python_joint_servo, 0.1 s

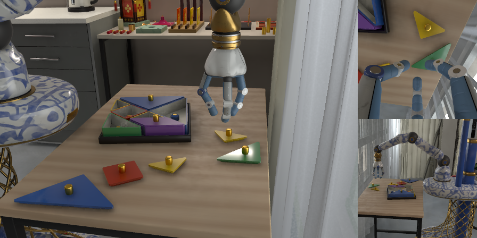R joints -7 50 -16 70 14 62 8, 637 -16 103, -1 0 -100, 95 -30 -1, 31, tips 0 -24 146, 20 12 147, -20 12 146. Torso joints 487. Base. Camera 698 -759 409, -20 90 -40, 98 20 -3
arm.servo_j([-0.130, 0.876, -0.280, 1.216, 0.239, 1.090, 0.135])
arm.gripper.move(0.031)
arm.move_thumb(0.000, -0.024, 0.146)
arm.move_index(0.020, 0.012, 0.147)
arm.move_middle(-0.020, 0.012, 0.146)
torso.move(0.487)
base.move(0.000, 0.000, 0.000)

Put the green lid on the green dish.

arm.servo_j([-0.079, 1.044, -0.274, 0.946, 0.245, 1.184, 0.154])
arm.move_index(0.021, 0.013, 0.147)
arm.move_middle(-0.021, 0.012, 0.146)
